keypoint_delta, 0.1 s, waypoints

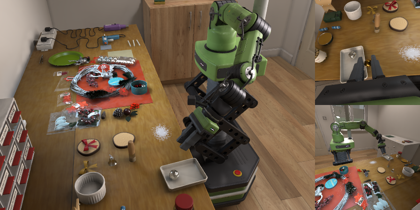R 70 623 693, -66 73 -18, -27 -1 96, 23. Camera 708, -1 56 83, 100 2 0

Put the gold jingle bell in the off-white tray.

R510524483504492480496492468
